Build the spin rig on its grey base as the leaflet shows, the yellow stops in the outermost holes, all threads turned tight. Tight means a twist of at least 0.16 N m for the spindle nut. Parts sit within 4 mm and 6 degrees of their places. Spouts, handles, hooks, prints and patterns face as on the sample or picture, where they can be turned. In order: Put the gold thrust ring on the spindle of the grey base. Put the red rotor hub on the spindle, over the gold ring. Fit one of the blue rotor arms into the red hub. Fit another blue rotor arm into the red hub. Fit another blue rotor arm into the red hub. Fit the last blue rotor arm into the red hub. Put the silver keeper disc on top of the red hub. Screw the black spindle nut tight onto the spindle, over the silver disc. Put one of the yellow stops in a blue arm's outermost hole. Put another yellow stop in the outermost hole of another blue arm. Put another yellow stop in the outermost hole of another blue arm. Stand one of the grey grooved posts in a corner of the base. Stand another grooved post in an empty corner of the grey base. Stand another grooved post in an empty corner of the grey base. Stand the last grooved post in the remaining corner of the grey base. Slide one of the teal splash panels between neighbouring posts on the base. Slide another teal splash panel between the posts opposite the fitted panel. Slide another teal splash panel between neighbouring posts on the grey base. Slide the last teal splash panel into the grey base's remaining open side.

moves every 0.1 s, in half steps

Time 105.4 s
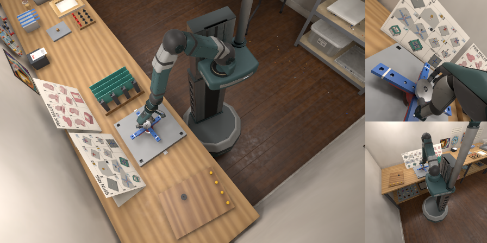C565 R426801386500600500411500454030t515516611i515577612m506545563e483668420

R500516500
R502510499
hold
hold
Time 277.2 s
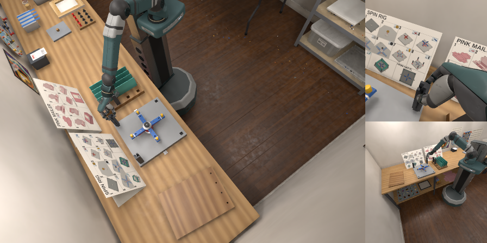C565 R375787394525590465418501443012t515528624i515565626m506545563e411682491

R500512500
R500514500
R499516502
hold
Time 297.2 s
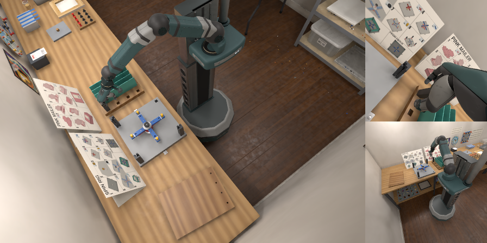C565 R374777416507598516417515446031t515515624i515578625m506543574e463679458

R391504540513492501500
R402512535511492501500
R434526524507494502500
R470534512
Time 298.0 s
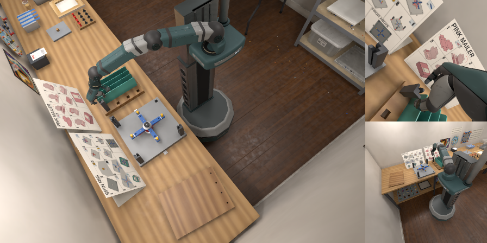C565 R353784424506597524420519442031t515515624i515578625m506543574e451704460

R498512501
R496528501
R498536501
R498534499
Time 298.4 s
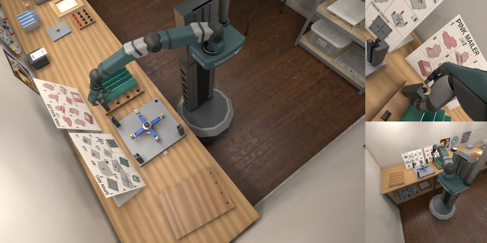C565 R352790424506597524420519443031t515515624i515578625m506543574e450708460

R500526500
R500520500t500505501i500495501
R500512500
Ri500495500
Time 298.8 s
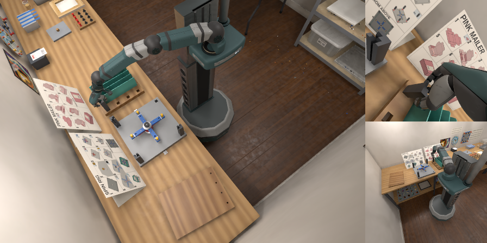C565 R352793424506597524420519443025t515519625i515574626m506543574e450711459

Rt500505500i500493500
Rt500505500i500493500
Rt500505500i500494500
Rt500505500i500493500
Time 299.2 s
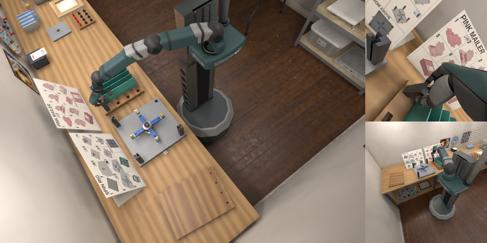C565 R352793424506597524420519443016t515524625i515567626m506543574e450711459

Rt500505500i500493500
Rt500501499i500497499
Rt501506498i501493498m500500499
Rt501512497i502489496m501500497
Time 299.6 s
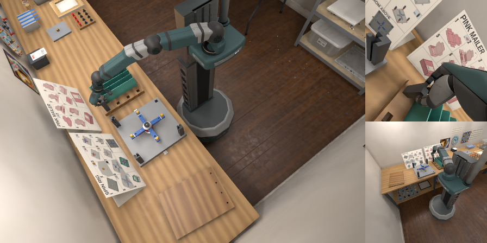C565 R352793424506597524420519443014t515525624i515565626m506543574e450711459

R500498500t501515496i502487496
R500488500m500500497
R500474500m500500497
R502456499m500500497
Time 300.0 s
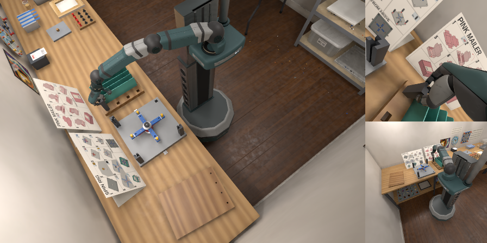C565 R352790423505597524420519443013t515526624i516564625m506544570e450709459

R502438501i502487496m500500497
R500416500
R500400500t501513497m500500497
R500394500
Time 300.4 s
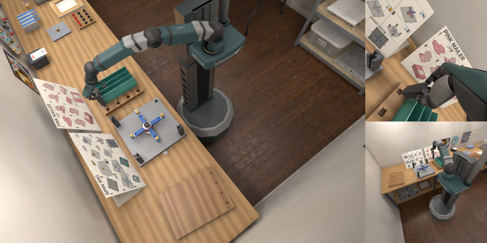C565 R352771423505597524420518442013t515527624i516565625m507544566e452700460

R501400502m500500497
R501424502
R500450500
R500474500m500501498
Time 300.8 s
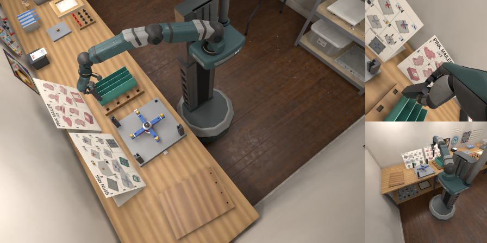C565 R352756424505597524420519443013t515527624i516565625m507544564e454695461

hold
hold
hold
B499500500
B494500502
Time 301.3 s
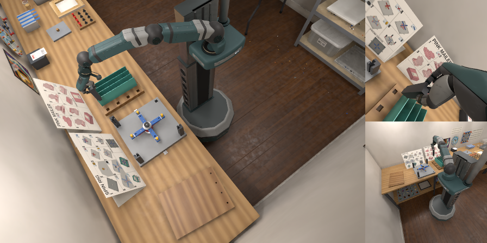C565 R352756424506597524420519443013t515527624i516565625m507545562e453695461

B488500503
B481500505
B475500507
B470500509
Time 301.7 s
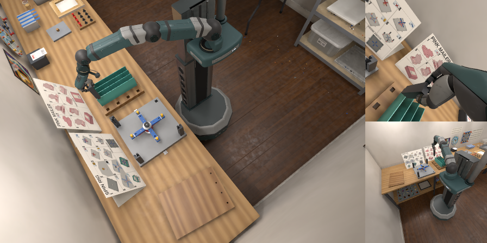C565 R349756427505597524421519442013t515527624i516565625m507545562e450695466

R500500500 B464500510
B458499512
B453499514
B448499513
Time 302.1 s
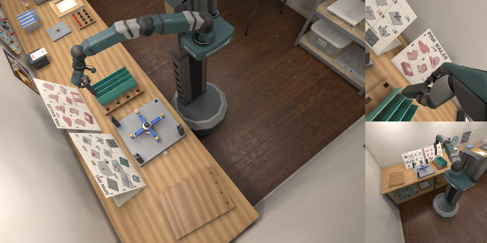C565 R342756434504597524423519439013t515527624i516565625m507545562e440695477

B444499514
B440499516
B437499517
B434499518
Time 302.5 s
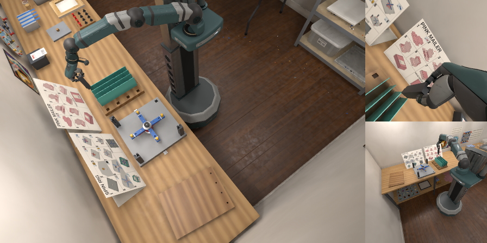C565 R329756447503597524426519435013t515527624i516565625m507545562e426695494

B431499519
B429499519
B428499520
R502500499 B427499520
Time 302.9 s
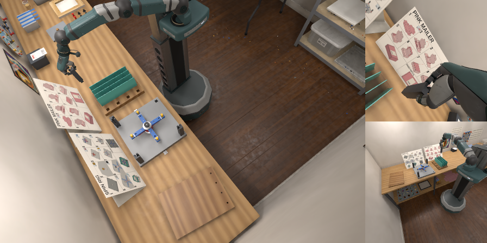C565 R313756461502597524430519431013t515527624i516565625m507545562e407695513

B427498520
R500498500 B428498521
B428499519
B429499517
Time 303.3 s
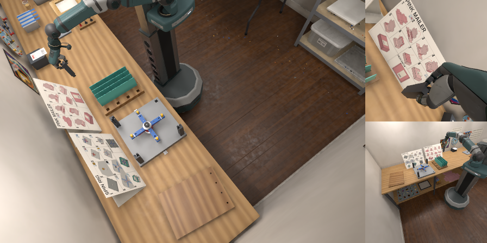C565 R297756473500597524435519427013t515527624i516565625m507545562e388695531

B431499519
B434499519
B437499517
R500500500 B440499517
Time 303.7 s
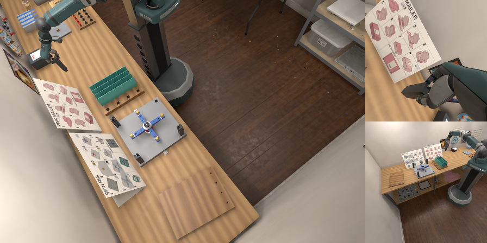C565 R283756483499597524438519424013t515527624i516565625m507545562e368695547

B444499516
B449499514
B454499512
B459499510
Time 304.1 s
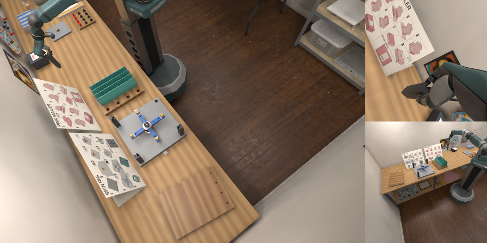C565 R268756491498597524442519420013t515527624i516565625m507545562e353695558

B463499509
B469499507
B476499505
B482500504
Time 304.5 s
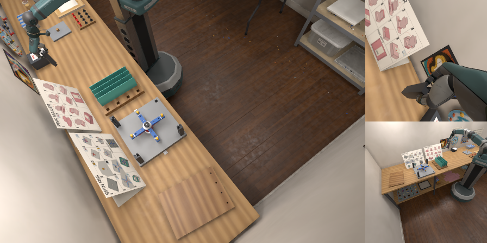C565 R260756495497597524444519419013t515527624i516565625m507545562e343695565

B488500503
hold
hold
hold
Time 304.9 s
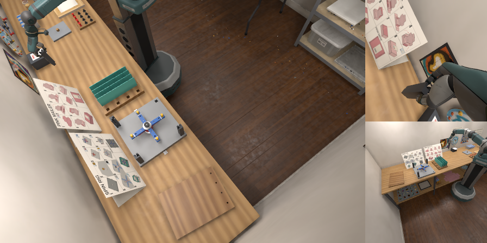C565 R258756497497597524445519419013t515527624i516565625m507545562e340695566

hold
hold
hold
hold
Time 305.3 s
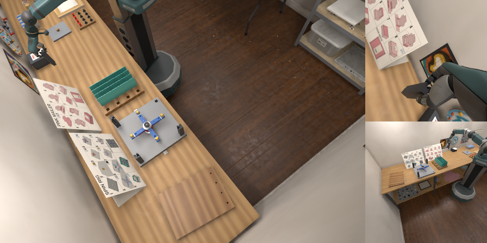C565 R258756497497597524445519419013t515527624i516565625m507545562e341695566

hold
hold
R521500492500496500500
R547500483500492500500
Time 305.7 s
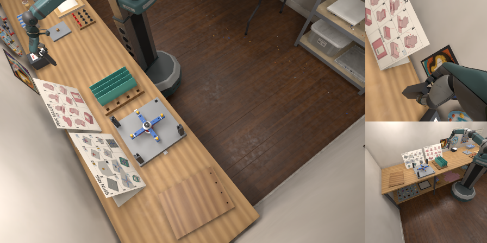C565 R261756495497597524447519418013t515527624i516565625m507545562e342693566

R580500474501486502500
R605502466501482502500
R618502462501480502500
R621502459502478501500
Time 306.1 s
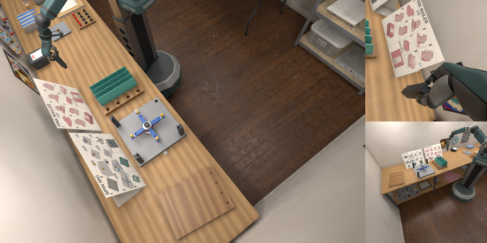C565 R280757489492597524456518412013t515527624i516565625m507545562e353677566

R623504458502478499500
R623504458500478500500
R623502458500478500500
R625502456502476499500t502513497
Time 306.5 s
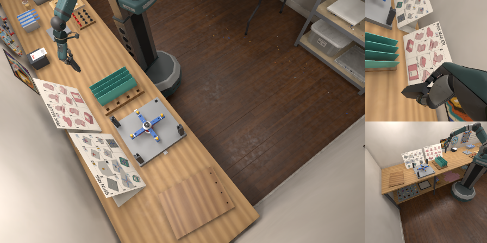C565 R310757480487597522474518405013t515527624i516565625m507545562e365668565

R625504456502476501500
R623504456501476502500
R623504458501476502500
R625502458501474502500
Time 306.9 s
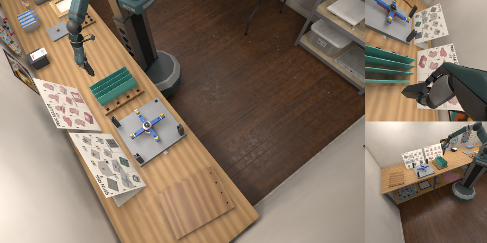C565 R336758471481596520492519402013t516526624i516565625m507545562e376664562

R626504460501474502500
R625504458500476500500
R625504458500476500500
R625504458501474502500
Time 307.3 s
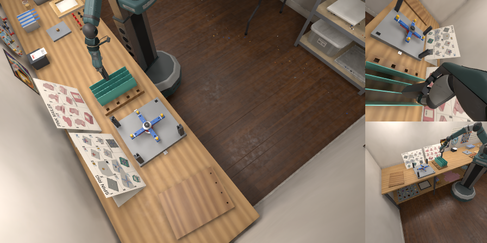C565 R359759464477596517509519402013t516526624i516565625m507545562e386663559

R625502458501474502500
R624502460500476500500
R624504460498476501500
R626504460498476501500
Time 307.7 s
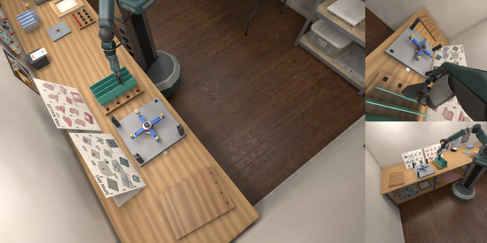C565 R385760455473596512527519406013t516526624i516565625m507545562e396666555

R626504460501476502500
R624504460501476502500
R624504460498476501500
R624506460498478501500
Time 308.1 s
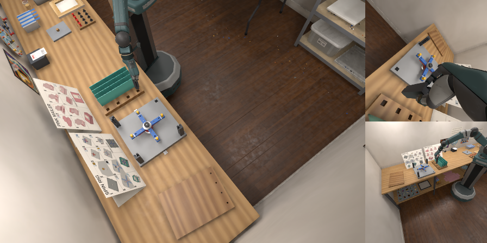C565 R411761446471595507543519412013t516526624i516565625m507545562e406673549

R621520463498480501500
R611542466498480501500
R584570473498486501500
R555592483498490501500
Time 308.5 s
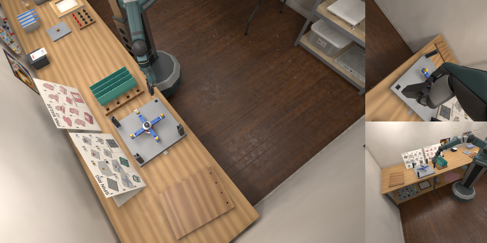C565 R435772438469595502556520419013t516527624i516565625m507545562e416686542

R529584492
R512560497
R502530499
R501510502
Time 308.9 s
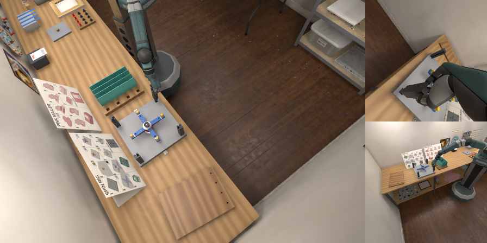C565 R438784438469595501557519420013t516527624i516565625m507545562e418695539

hold
hold
hold
hold
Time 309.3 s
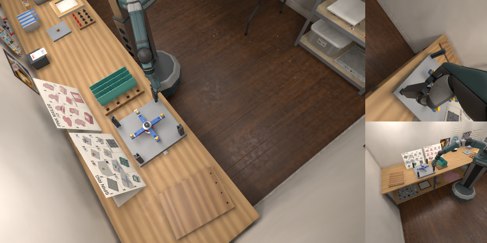C565 R438784438469595501557519420013t516526624i516565625m507545562e418695539

R500502500501498502500
R499506498
R499514498501498502500
R500520500
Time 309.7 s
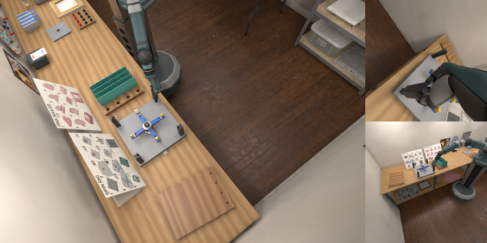C565 R438786437468595500558520421013t516527624i516565625m507545562e419696538

R501520502
R500516500
R496512501498500501500
R492510500496498501500
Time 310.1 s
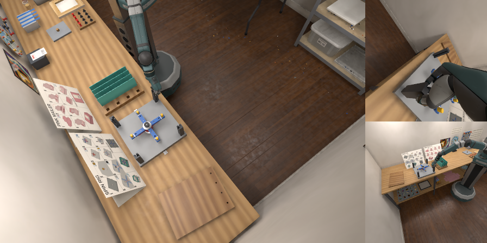C565 R437789437468595499558519421013t516526624i516564625m507545562e419698538

R488510501494498502500
R487514499492498502500
R492514500496498501500
hold
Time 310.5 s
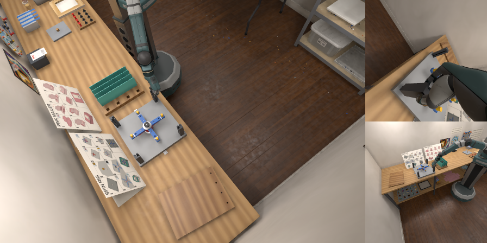C565 R435790437468594495559516421013t516526624i516564625m507545562e418696538

hold
R499510502t502520494i503480493m500500501
R498512501t502528491i504473489
R498520501
R499526502t502528490
